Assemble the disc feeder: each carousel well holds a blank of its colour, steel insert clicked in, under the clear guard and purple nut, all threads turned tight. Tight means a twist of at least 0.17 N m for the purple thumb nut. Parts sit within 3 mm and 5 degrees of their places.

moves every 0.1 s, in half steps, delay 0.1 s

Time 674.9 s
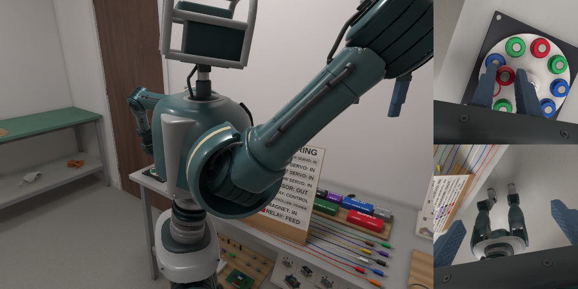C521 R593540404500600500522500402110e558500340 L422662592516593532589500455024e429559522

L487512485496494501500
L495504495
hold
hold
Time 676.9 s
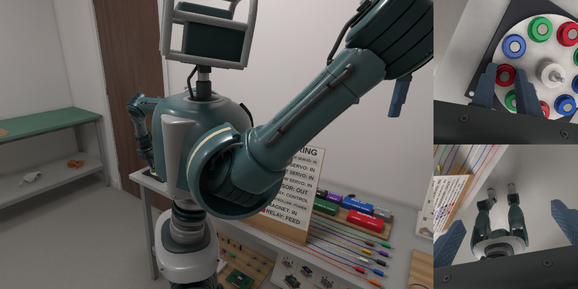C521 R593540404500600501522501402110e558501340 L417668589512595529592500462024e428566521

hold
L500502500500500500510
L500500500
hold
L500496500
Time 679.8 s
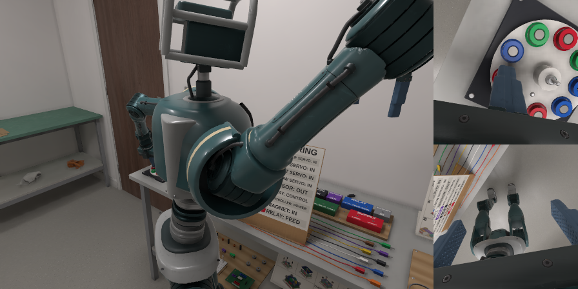C521 R594540404500600501522501402110e558500340 L418667591512595529592500462000e428566521

L500496500
L500488500500500500540
L502470500500500500540
L511452498500504502540
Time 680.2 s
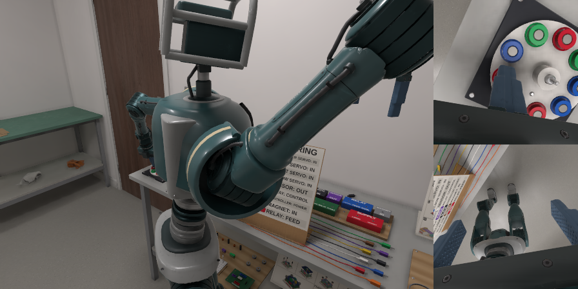C521 R593540404500600500522500402110e558500340 L418666591512595529592500462000e428565521

L549446500498518502540
L592452501496532501539
L620470504495542503500
L628488503495546503500
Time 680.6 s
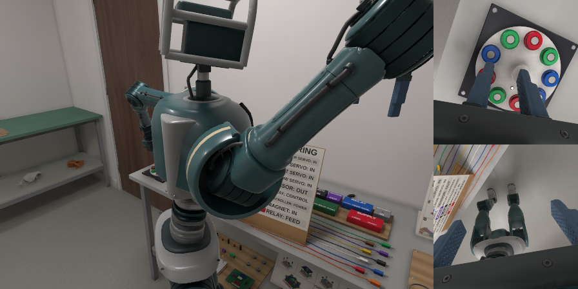C521 R593540404500600500522500402110e558500340 L428656591514596526587500450035e429553522

L631498502496550501500
L631500502498550502500
L631500502500548500500
L631502500500548500500
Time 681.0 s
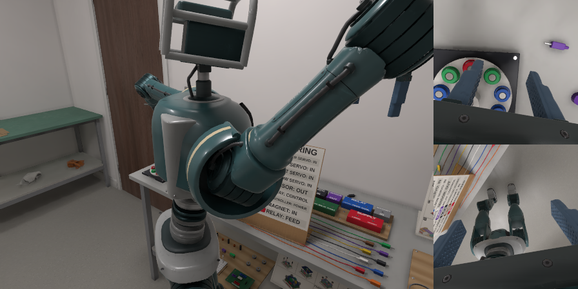C521 R593540404500600500522500402110e558500340 L455654591520597517564500424056e437548530

L631502498500546500500e541510536
L630502495500544500500
L633500492500540502500
L633502490499536504500
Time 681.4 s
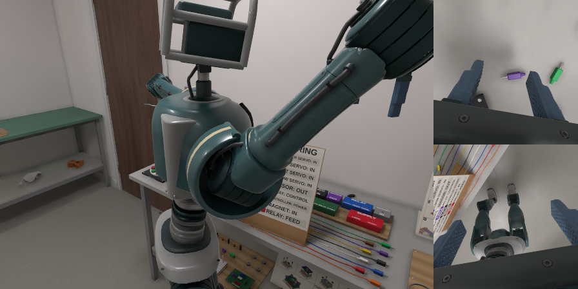C521 R593540404500600500522500402110e558500340 L483655591524597509535500406056e447549538

L636504487499532506500
L632504486498526508500
L631506481498522510500
L631508479499520512500
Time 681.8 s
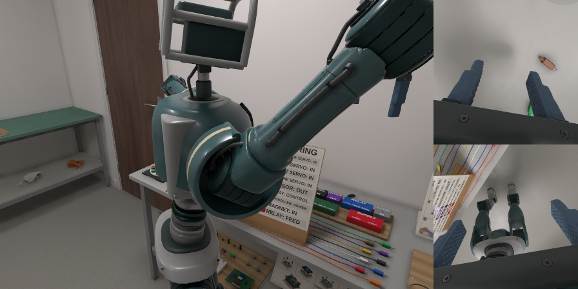C521 R593540404500600500522500402110e558500340 L511656589521598502512500401056e461552547

L632512477501516515500
L628516477501512516500
L618520474500508518500
L607522476502506519500e604554502
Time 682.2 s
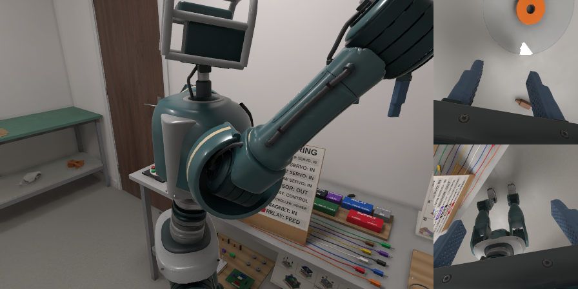C521 R593540404500600500522500402110e558500340 L539658584511599500499500400056e478564552

L577522484501504513500e586538498
L550520488500504508500
L519514496
hold
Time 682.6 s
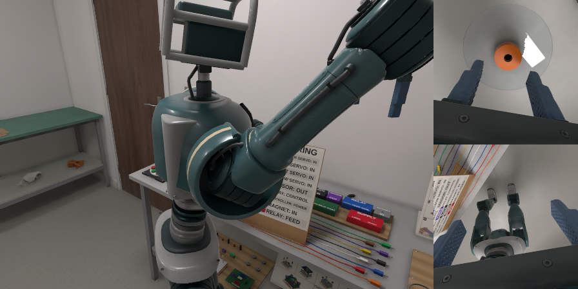C521 R594540404500600500522500402110e558501340 L556663580500600499496499400056e496573552

hold
hold
hold
hold
L498500498
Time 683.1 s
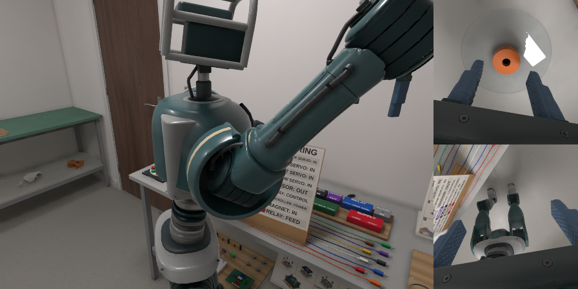C521 R593540404500600500522500402110e558501340 L557664580500600500495500400056e497573552

hold
hold
hold
L500516500
L498532500
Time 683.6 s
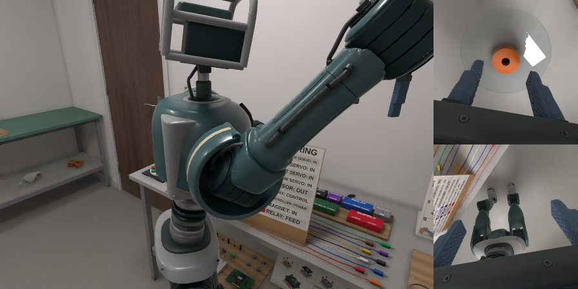C521 R593540404500600500522500402110e558501340 L557664580500600500496500400056e497573552

L498540498
L500538500
L500534500
L500526500
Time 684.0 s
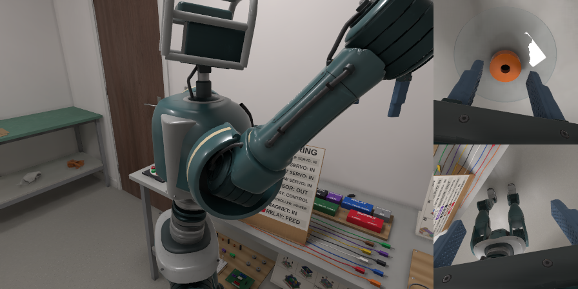C521 R593540404500600500522500402110e558501340 L556671579500600500496500400056e500577551

L500518500
L500510500502500500460
L500504500502500500460
L500500500500500500460
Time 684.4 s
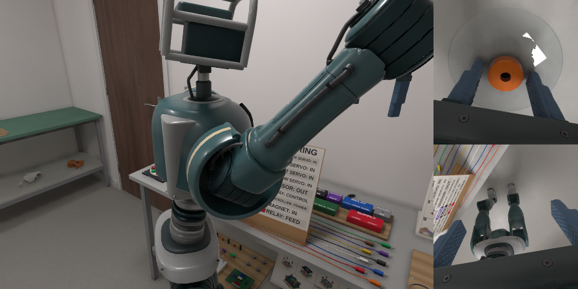C521 R593540404500600500522500402110e558501340 L556675579500600500496500400054e501579550

L500500500500500500460
L500500500500500500490
L500500500500500500490
L500496500498500500490
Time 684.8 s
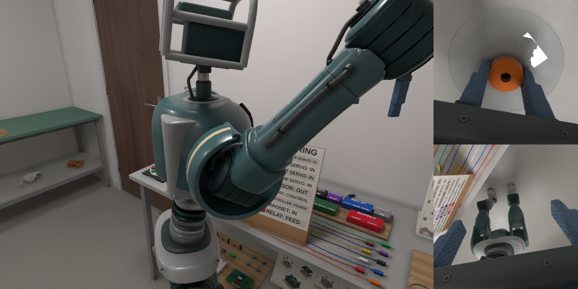C521 R593540404500600500522500402110e558501340 L556676579500600500495500400040e501579550

L496476499
L487454501
L452436504502498500500
L416430502502498502500
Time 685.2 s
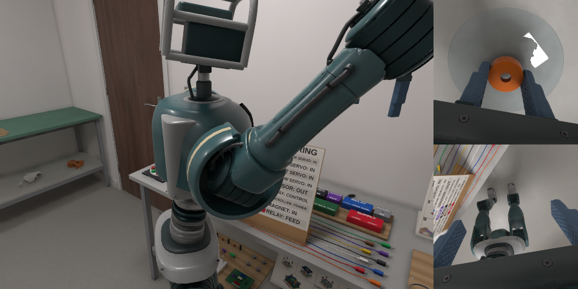C521 R594540404500600500522500402110e558501340 L555671579500600500495500400040e498576551

L387438504500498502500
L376452504497498503500
L368464504
L368474504500498502500
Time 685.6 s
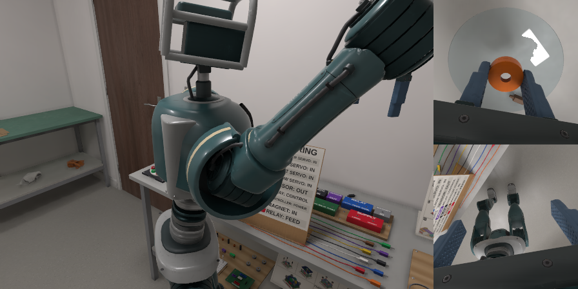C521 R593540404500600500522500402110e558501340 L534658580499600501497500400040e478563552

L364480505
L366486506498498500500e423452467
L365492508
L368496506
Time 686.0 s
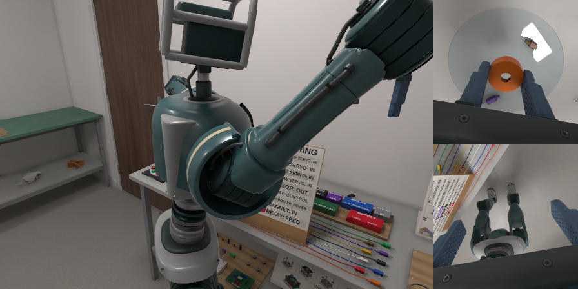C521 R593540404500600500522501402110e558500340 L506653581498600500498500400040e460551546

L363498507
L365500508e445482461
L367500510
L367502508500500498500
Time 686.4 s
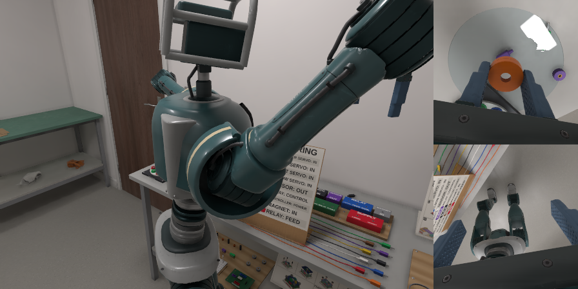C521 R594540404500600501522501402110e558500340 L477653583498600500498500400040e448545539

L363502511500502498500
L369504510e449528462
L375508510500504500500e457538470
L388512508
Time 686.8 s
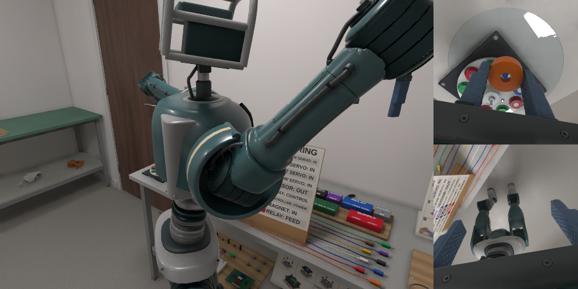C521 R593540404500600501522501402110e558500340 L449653585500600500498500400040e438548531

L418516509
L452518504500502500500
L479520504
L494518501
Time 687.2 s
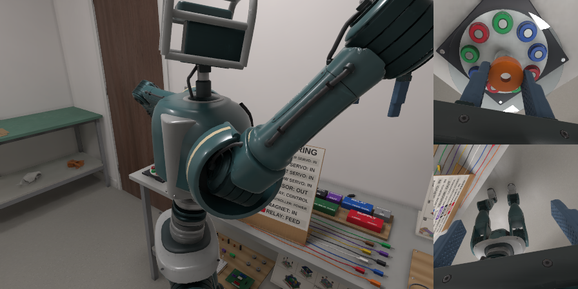C521 R593540404500600501522501402110e558500340 L431656586500600500496500400040e433555527

L502516502
L502512500
hold
L500502500
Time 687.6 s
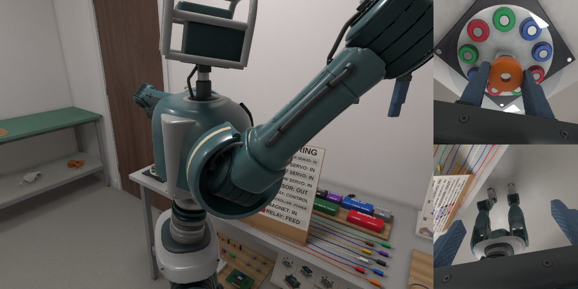C521 R593540404500600500522501402110e558500340 L431660586500600500496500400040e434558528

hold
hold
L500510500
L502518502
L502518502
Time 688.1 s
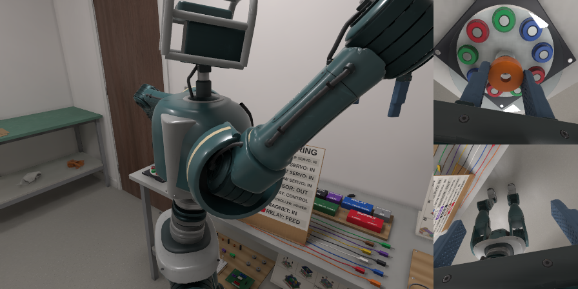C521 R593540404500600500522500402110e558500340 L431661586500600500496500400040e434559528

L500512500
L500508500
L500508500
L500508500
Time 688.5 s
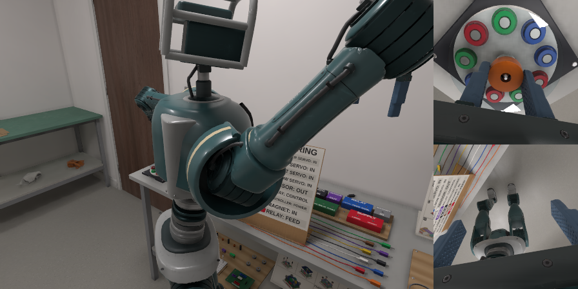C521 R593540404500600500522500402110e558500340 L431664587500600500496500400040e435561529

L500508500
L500508500
L500506500
L500504500
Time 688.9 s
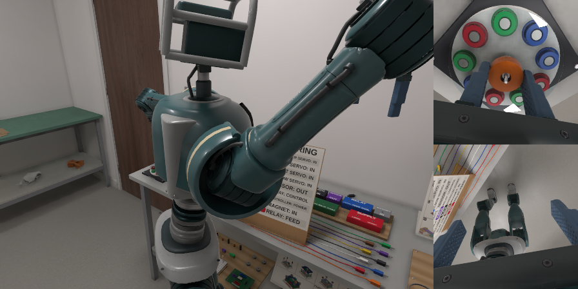C521 R593540404500600500522500402110e558500340 L431666587500600500496500400040e435563530

L500504500
hold
hold
L500502500500500500510
L500500500500500500512
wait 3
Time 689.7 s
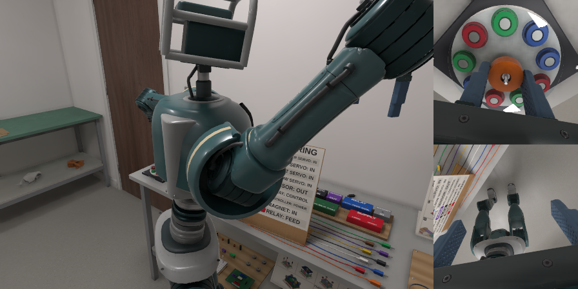C521 R593540404500600500522500402110e558500340 L431666587500600500496500400040e435563530

hold
hold
L500496500
L502480500500502500500
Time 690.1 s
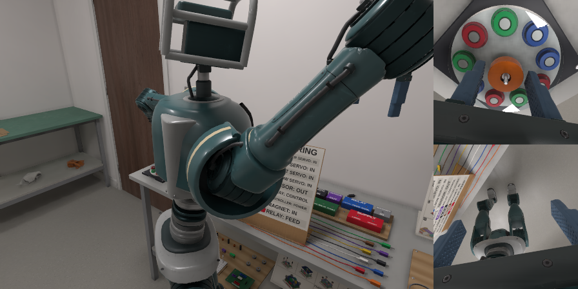C521 R593540404500600500522500402110e558500340 L431666587500600500496500400052e435563530

L507466497500508498486
L527470487499532494500
L548482476498558489500
L559494464498574491500
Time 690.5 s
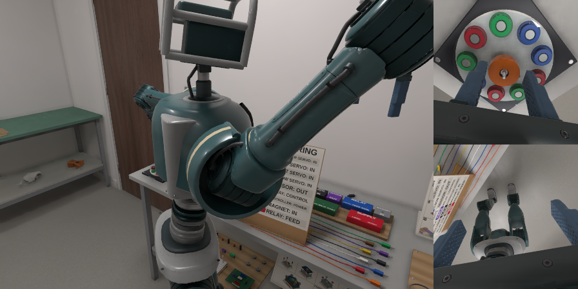C521 R593540404500600500522500402110e558500340 L433661586502600500486500401043e434558528

L563500454499578496500
L561504444503574505500e494472490
L561504435508568510500
L562504430514548513500
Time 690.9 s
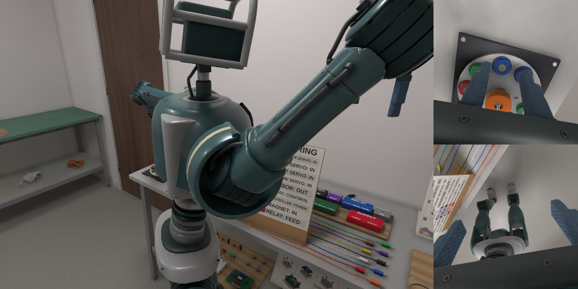C521 R593540404500600500522500402110e558500340 L446661576503600498437500423038e431554525

L566504424515524516500e534438522
L572506423510490508500e534462524
L574508430504458501500e519492516
L567510447497440495500e504516509
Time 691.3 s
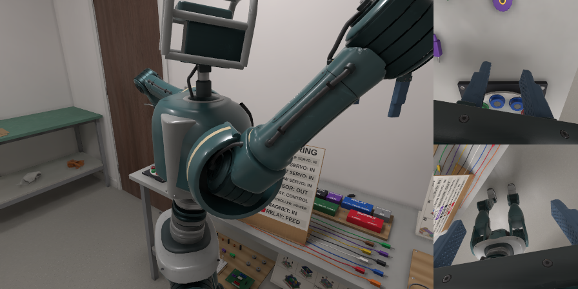C521 R594540404500600500522500402110e558500340 L460661561494600507423500436038e437543529

L555514463492436490500e497526505
L535516479492450488500
L523516489494468490500
L511510494497482495500
